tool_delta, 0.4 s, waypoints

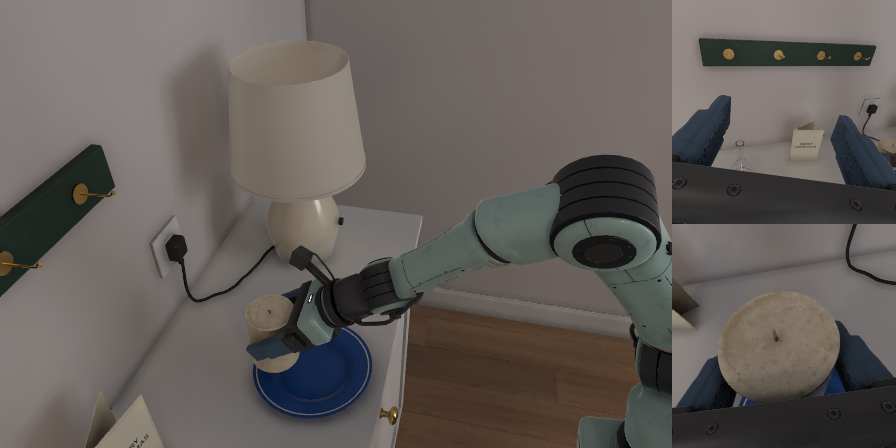R -128 637 563, -81 56 18, 21 0 98, 80. L -72 349 115, -85 7 52, 53 10 84, 94. Camera 751, -2 61 79, 100 3 0

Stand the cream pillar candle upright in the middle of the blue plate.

R449516470498500501490 L500500500
